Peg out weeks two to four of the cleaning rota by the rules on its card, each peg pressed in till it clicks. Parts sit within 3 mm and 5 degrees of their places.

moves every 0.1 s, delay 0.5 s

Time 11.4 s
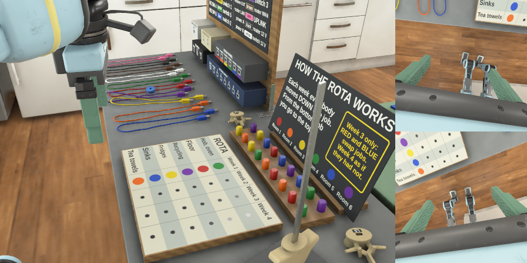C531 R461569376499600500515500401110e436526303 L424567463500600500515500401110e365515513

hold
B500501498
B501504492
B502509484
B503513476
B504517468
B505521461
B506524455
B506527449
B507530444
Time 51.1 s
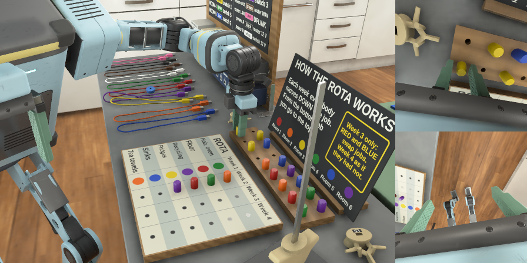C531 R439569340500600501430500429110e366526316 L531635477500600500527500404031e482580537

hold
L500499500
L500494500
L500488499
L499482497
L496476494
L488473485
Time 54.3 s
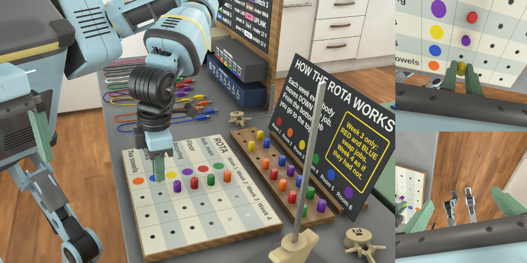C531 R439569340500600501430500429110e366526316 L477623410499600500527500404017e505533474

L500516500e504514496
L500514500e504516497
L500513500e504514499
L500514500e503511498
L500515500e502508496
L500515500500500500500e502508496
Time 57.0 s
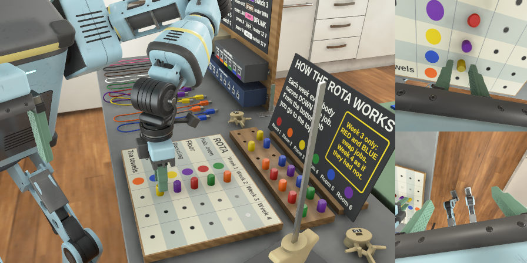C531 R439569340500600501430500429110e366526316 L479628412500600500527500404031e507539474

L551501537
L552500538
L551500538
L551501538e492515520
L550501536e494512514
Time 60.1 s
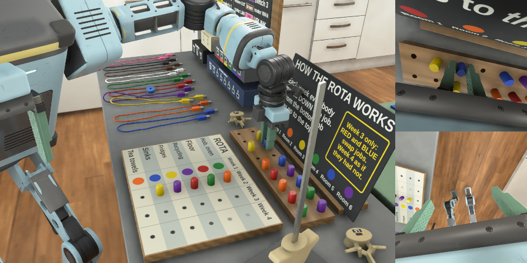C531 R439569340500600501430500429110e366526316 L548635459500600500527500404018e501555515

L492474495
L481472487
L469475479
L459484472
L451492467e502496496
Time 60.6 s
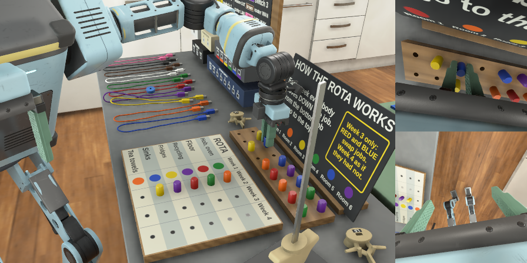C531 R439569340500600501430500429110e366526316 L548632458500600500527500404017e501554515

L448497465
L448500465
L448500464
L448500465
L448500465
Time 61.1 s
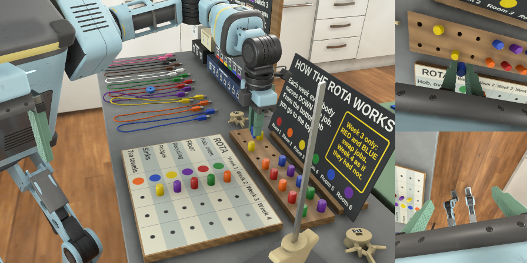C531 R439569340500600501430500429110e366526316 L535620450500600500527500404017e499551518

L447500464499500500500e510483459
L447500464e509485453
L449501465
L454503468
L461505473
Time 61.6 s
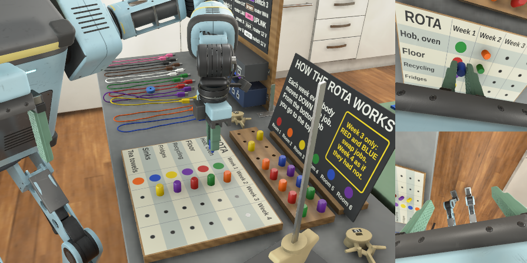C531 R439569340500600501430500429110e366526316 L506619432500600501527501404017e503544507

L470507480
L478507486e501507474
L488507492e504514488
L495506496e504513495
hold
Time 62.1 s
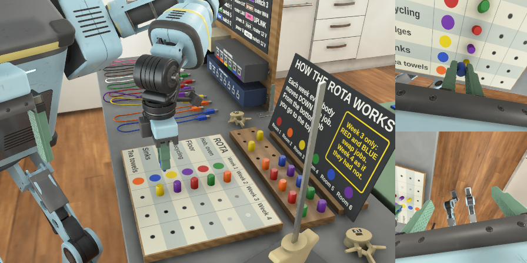C531 R439569340500600501430500429110e366526316 L478620415501600501527500404017e506535480

hold
hold
hold
L501510500
L501519499e504515495
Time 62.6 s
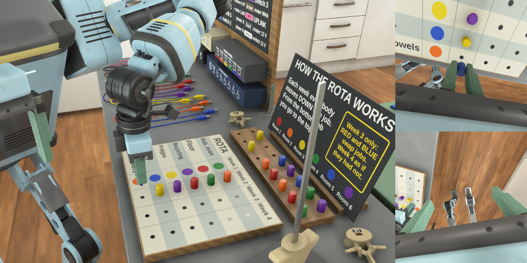C531 R439569340500600501430500429110e366526316 L468623408500600500527500404017e506538468

L500519499e505521496
L500515500e504516499
L500514501e503513499
L500514500e502511497
L500514500e501506496
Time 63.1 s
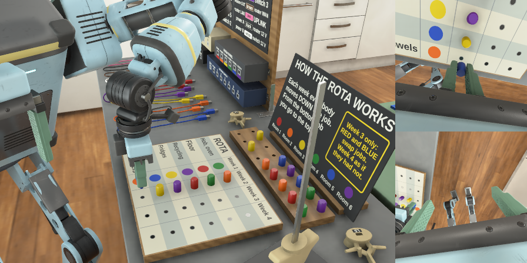C531 R439569340500600501430500429110e366526316 L468626408500600500527500404017e507539467

L500515500e501507496
L500515500
hold
L500506500
L500500500
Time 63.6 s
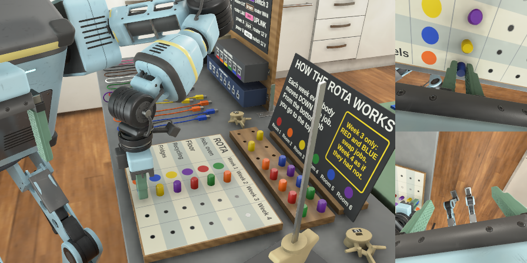C531 R438569340500600501430500429110e366526316 L468634408500600500527500404017e509547465

L500499500
hold
hold
hold
L500499500500500500514
hold
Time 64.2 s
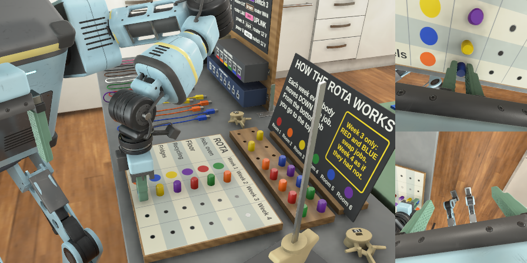C531 R439569340500600501430500429110e366527316 L468635408500600500527500404017e509547465

hold
hold
L500499500
L500494500
L501489500
L505483501
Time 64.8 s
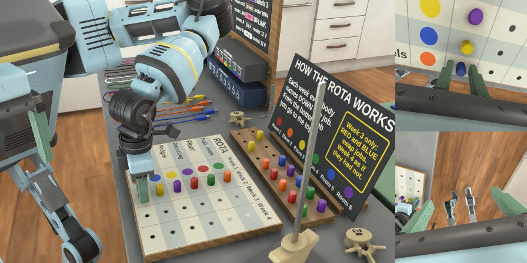C531 R439569340500600501430500429110e366527316 L468634408500600500527500404031e508547465

L513479503
L527481506
L539486509
L550492512e501507537
L555498514
L558501514
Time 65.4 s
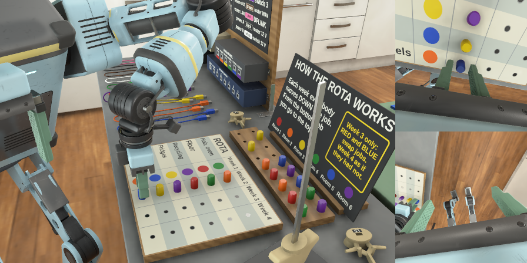C531 R439569340500600501430500429110e366527316 L469630408500600500527500404031e508544467

L558501514
L558500514
L558500514
L558500513e500508507
L557501513e501508502
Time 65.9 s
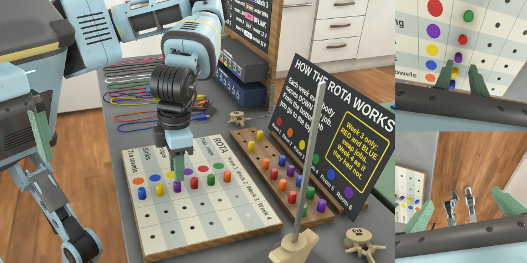C531 R439569340500600501430500429110e366526316 L491623412500600500527500404031e508545484

L551503512e502507497
L543503510
L532504508
L524505505
L515505503
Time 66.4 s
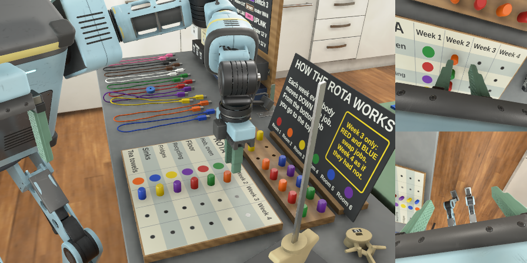C531 R439569340500600501430500429110e366526316 L523623419500600499527500404031e508548492

L507504501
L502502500501499500500
hold
L500500500500500500500
hold
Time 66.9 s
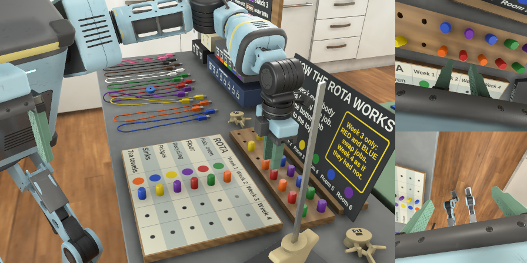C531 R439569340500600501430500429110e366526316 L544625423500600500527500404031e509551490

L500501500
L499506499
L498512499
L498517500
L499518500
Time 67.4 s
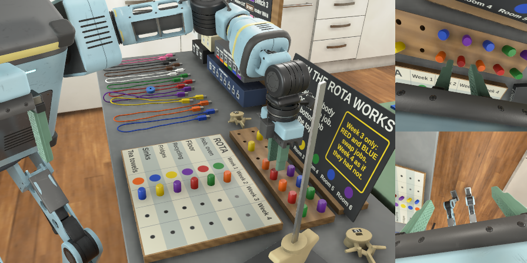C531 R439569340500600501430500429110e366526316 L546626424500600500528500404031e509551489

L500514500
L501509500
hold
hold
hold
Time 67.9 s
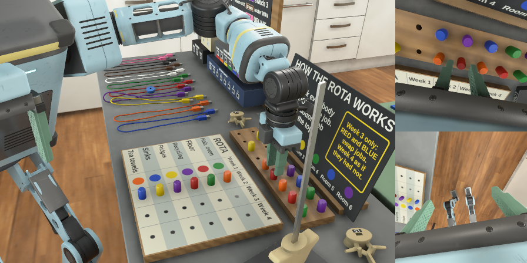C531 R439569340500600501430500429110e366526316 L545631423500600500527500404031e509553488

L500500500500500500470
hold
hold
hold
L499498500
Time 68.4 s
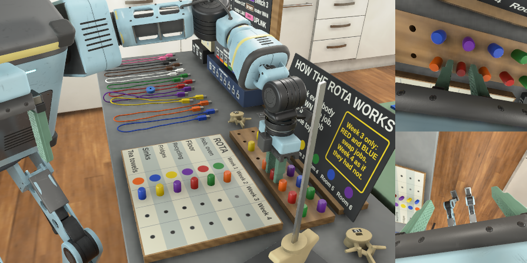C531 R439569340500600501430500429110e366526316 L545635424500600500527500404031e510554487

L499493500
L500486500
L499480499
L493475494
L484473488
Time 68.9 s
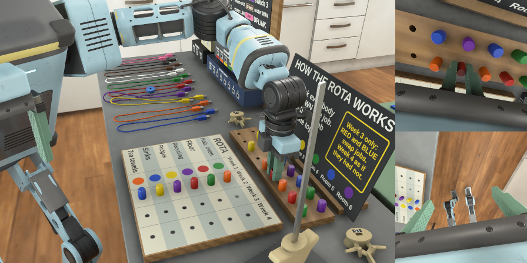C531 R439569340500600501430500429110e366526316 L545635424500600500527500404017e510554487

L475477481
L466484474e500493492
L464493473
L467501476
L474506480
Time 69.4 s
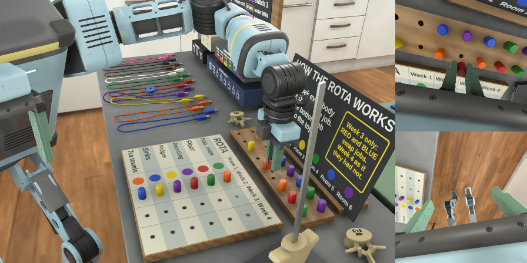C531 R439569340500600501430500429110e366526316 L543625422500600500527500404017e509551489

L480508486
L488508491499501500500
L494506496
L498504499
hold
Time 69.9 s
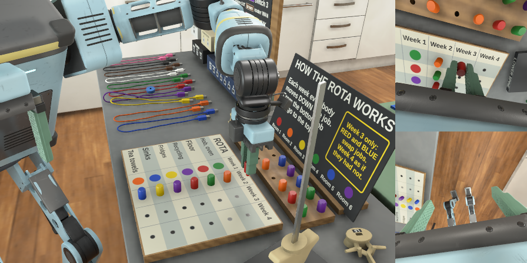C531 R439569340500600501430500429110e366526316 L526620410500600500527500404017e509546484

hold
hold
L500509500
L501517499
L501518499
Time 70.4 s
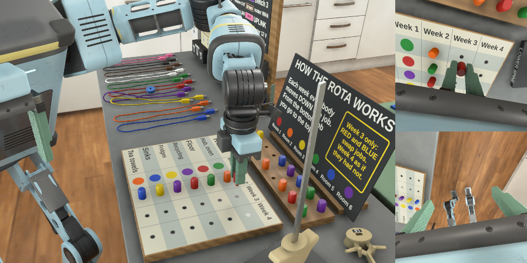C531 R439569340500600501430500429110e366526316 L521624407500600500527500404017e509546480

L500515500500500500500
L500514501
L500513500
L500513500
L500514500
L500513500
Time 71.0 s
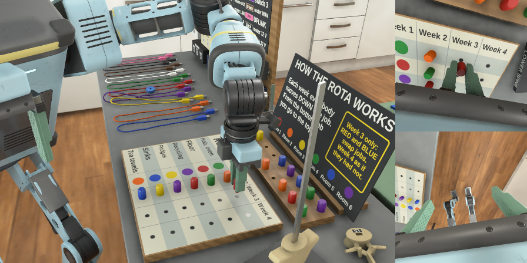C531 R439569340500600501430500429110e366526316 L521629406500600500527500404017e510548479

hold
L500505500
L500500500
L500498500
hold
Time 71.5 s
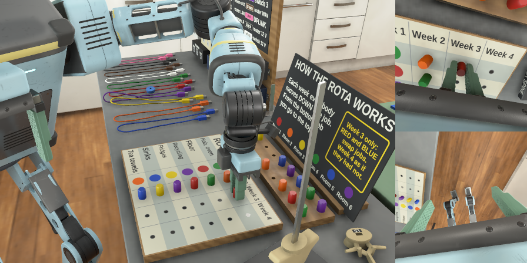C531 R438569340500600501430500429110e366526316 L521635406500600500527500404017e510551477

hold
L500500500
hold
hold
hold
L500500500500500500514
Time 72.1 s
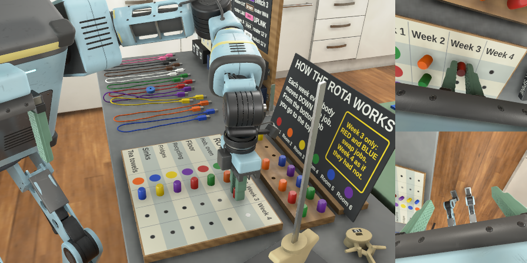C531 R439569340500600501430500429110e366526316 L521634406500600500527500404017e510550477

hold
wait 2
L500498500
L500492500
L500486501
L502481504
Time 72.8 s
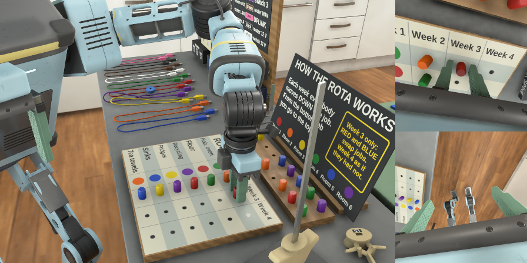C531 R439569340500600501430500429110e366526316 L521634406500600500527500404031e510550478

L508480510
L516483520
L522487531
L527493538
L528498540
L526502537e496508524
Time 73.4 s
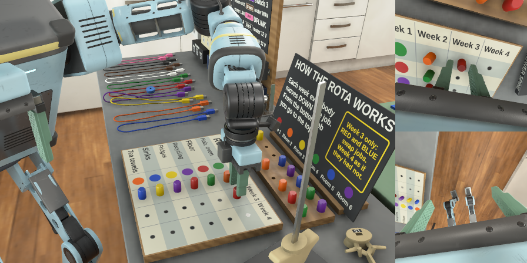C531 R439569340500600501430500429110e366526316 L521629407500600500527500404031e509548479

L522504530e497511519
L516506522e498508512
L511506515
L506505508
L503503503
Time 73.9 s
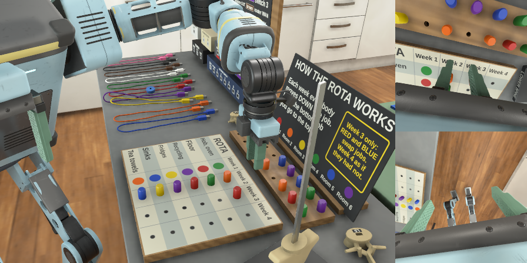C531 R439569340500600501430500429110e366526316 L534623423500600499527499404031e508548493

L501502501
L500501500
hold
hold
L500506500
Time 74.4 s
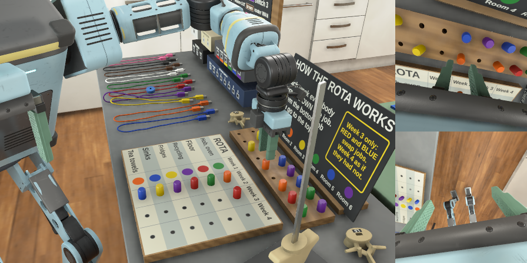C531 R439569340500600501430500429110e366526316 L542626434500600500527500404031e506551500

L500512500
L500517500
L500518500
L500514500
L500509500
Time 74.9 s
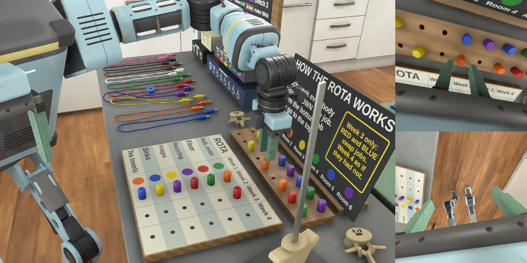C531 R439569340500600501430500429110e366526316 L542627434500600500527500404031e506551500

hold
L500501500
hold
hold
L500500500500500500470
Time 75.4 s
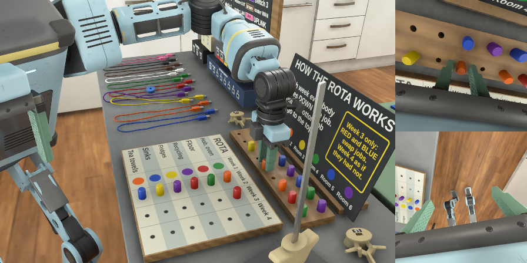C531 R439569340500600501430500429110e366526316 L542635434500600500527500404031e507553498

hold
hold
hold
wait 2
L500497500
L500492500
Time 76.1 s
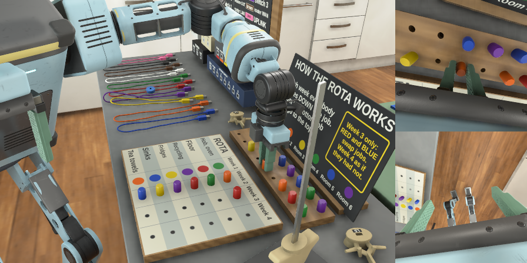C531 R439569340500600501430500429110e366526316 L542635434500600500527500404018e507554498

L499486499
L497480498
L492475492
L485473484
L477477475
L470484468e503492484
